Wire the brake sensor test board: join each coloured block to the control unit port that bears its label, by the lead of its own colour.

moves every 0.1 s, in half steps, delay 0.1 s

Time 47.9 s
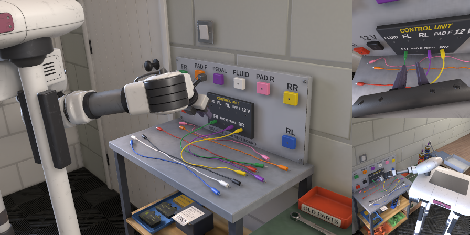C520 R518617568544571556579500439024e491558444

R419514579500472500500e520506562
R431522583502472501500e520518567
R446534587502474501500e520526575
R459542587500476500500
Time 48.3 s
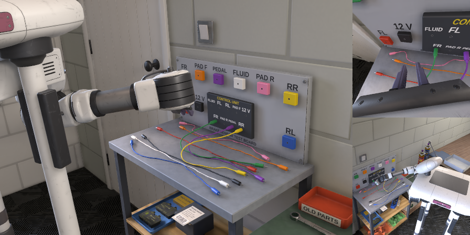C520 R503620582533571562588500453024e495560457

R471546584500480500500
R480548576500482500500
R490540561500486500500
R495530542500492500500
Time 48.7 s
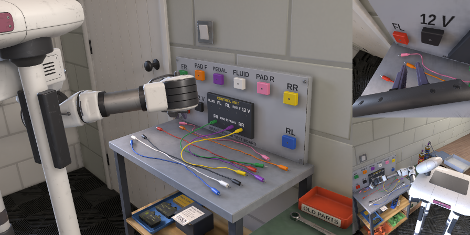C520 R496630602522571567595500469024e498567473

R498514522500496500500
hold
hold
hold
R515508504500504500500
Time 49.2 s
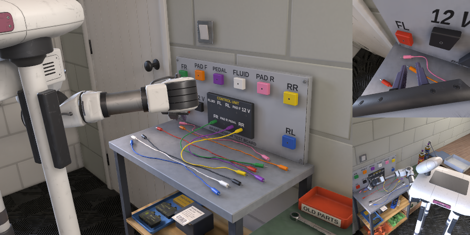C520 R495633606520571567596500471024e498570479

R529518508500506500500
R544526512500508500500e500514513
R550528514500510500500
R543530514500510500500
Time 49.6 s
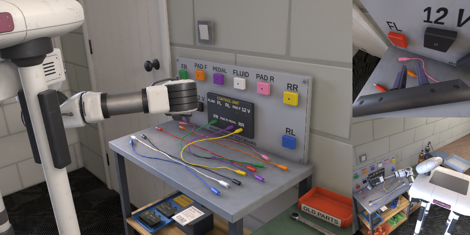C520 R501636607523571567595500468024e498572480

R530532511
R516530505500504500500
R504526501
R500514500
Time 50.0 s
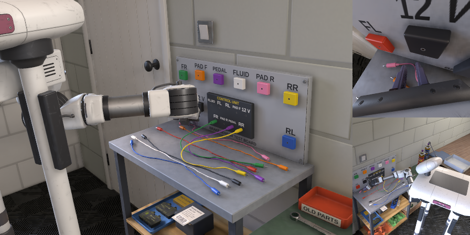C520 R508642610526571565593500463024e498577483

hold
R500506500
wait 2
R497504498
R492504494
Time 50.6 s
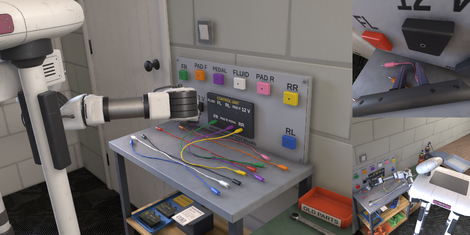C520 R508643610526571566593500463024e498578483

R481504485
R472504478
R467502474e501498480
R464502471e500500477
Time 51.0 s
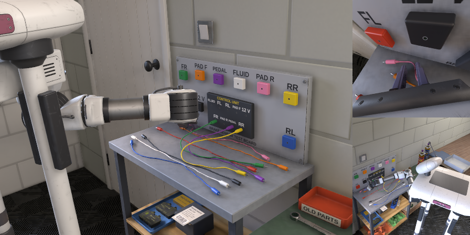C520 R506643608527570566593500463023e498579481

R464502471e500502477
R466504473e500506477
R474488482500498500500e501486483
R480472489500492500500e501470486
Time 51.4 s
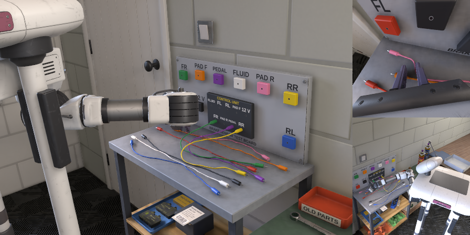C520 R499643602527571566593500463023e498579476

R490470500500480500500
R494480508499468502500
R497490510499462502500
R497490510500460500500
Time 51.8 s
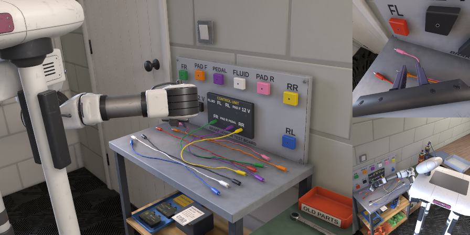C520 R495639601518571568597500475024e498572474

R497492510500458500500
R498492509500460500500
R500490510500460500500
R495492509502458501500
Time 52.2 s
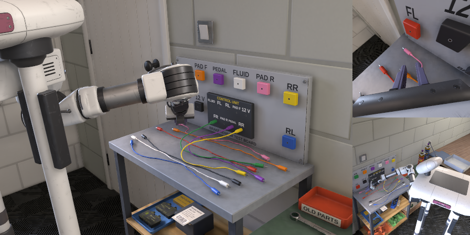C520 R495637603498571570600500503024e497562477

R494492508502458501500
R495492506502458501500
R497492508501458498500
R497494508501460498500
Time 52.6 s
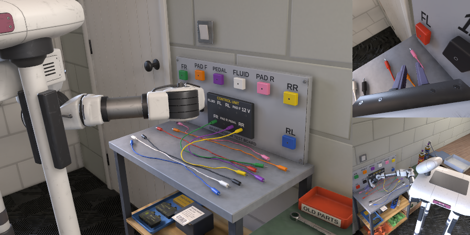C520 R494635605477571567595500532024e498577476

R498494506500468500500
R498494503500476500500
R499498502500486500500
hold
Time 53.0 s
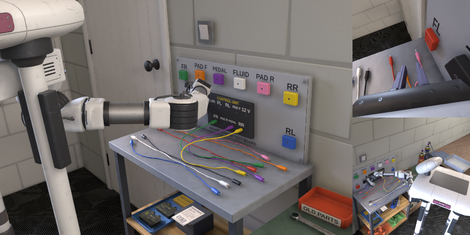C520 R494633606462571560585500553024e497584482

hold
hold
R500500500500500500507
hold
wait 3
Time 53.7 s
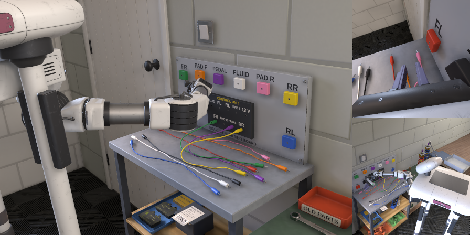C520 R494633606460571559583500556024e497585483

hold
hold
hold
R502500501500502500500
R501504508500508500500
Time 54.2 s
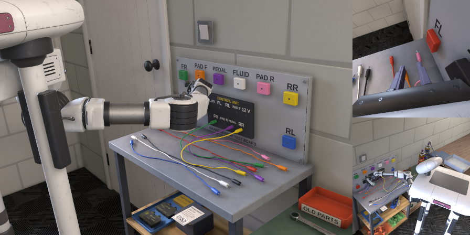C520 R494633606461571559583500555031e497585483

R499508517498516499500
R498514532498526499500
R498516542500532500500
R498518544500536500500
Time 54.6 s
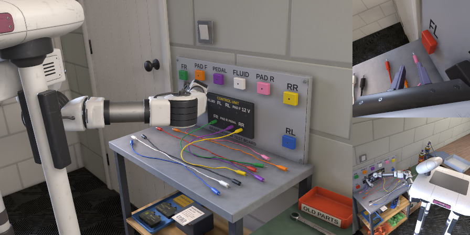C520 R494636611469571563590500543031e497583484

R498520542500536500500
R495522535501530498500
R499526524501522498500
R500528513500512500500
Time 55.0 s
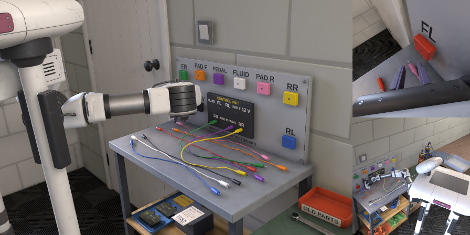C520 R493640619485571569598500522031e497576490

R502524504
R500516500
hold
hold
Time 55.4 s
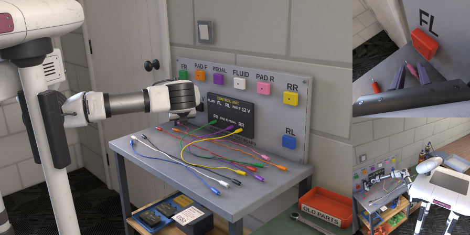C520 R493643620487570570598500518031e497575492

R500504500499500502469
hold
hold
hold
hold
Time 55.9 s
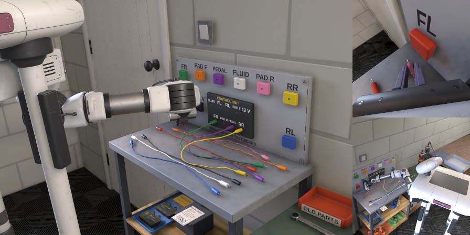C520 R494643620487570570598500518012e497576492

hold
hold
hold
hold
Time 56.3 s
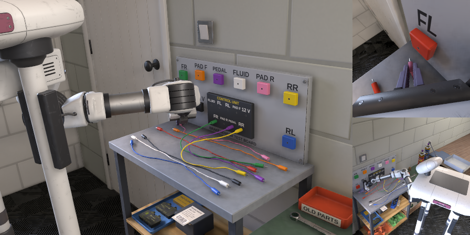C520 R494643620487570570598500518011e497576492

hold
hold
hold
R488488493498500499500
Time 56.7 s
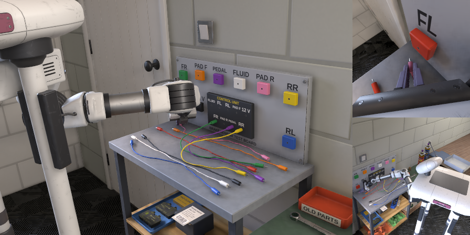C520 R494643620487570570598500518011e497576492

R480468487498502499500
R475440477500512500500
R469422465500522500500
R465414457500528500500e475360480
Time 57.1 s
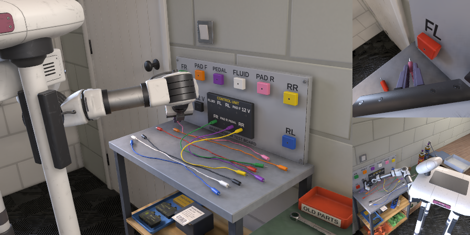C520 R490637618490571570599500514011e497566490

R465416454499530502500e484416459
R473422448499534502500e501482434
R489426437500540500500e507512424
R511440425502542501500e501504422
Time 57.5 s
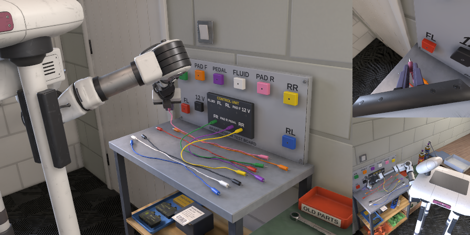C520 R484622609503571570600500497011e494547482

R530460414502542501500e493488423
R549486406500540500500
R562502403500538500500
R568512401499536502500e485504422
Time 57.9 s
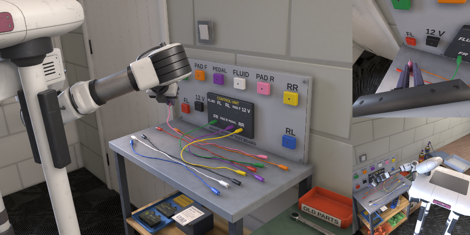C520 R488611590525570566593500465011e493547465

R571514401499536502500e481502424
R570518405498536499500e482506432
R570522412500536500500e485514442
R571536436500532500500e496526466
